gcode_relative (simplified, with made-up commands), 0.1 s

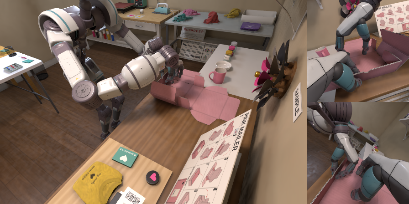R 721 42 93, 0 7 -100, 9 99 7, 55, tips 21 17 153, 30 93 155, 6 92 155. L 643 63 37, 1 -34 -94, -100 -1 -1, 0, tips 21 -48 152, 29 -65 154, 6 -68 153. Base. Camera 1051 -807 698, -38 64 -67, 88 47 -6

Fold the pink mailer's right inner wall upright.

T1 G91 G1 X4.7 Y-1.7 Z-4.6 A-0.5 B-0.9 C0.3 S58.3
T1 M100 (thumb) 1.0 0.5 0.0
T1 M100 (index) 0.0 1.4 0.0
T1 M100 (middle) 0.0 1.0 0.0
T2 G91 G1 X0.0 Y0.2 Z1.5
T2 M100 (thumb) -0.7 2.9 1.1
T2 M100 (index) -0.3 -2.5 1.0
T2 M100 (middle) 0.0 -1.5 0.5
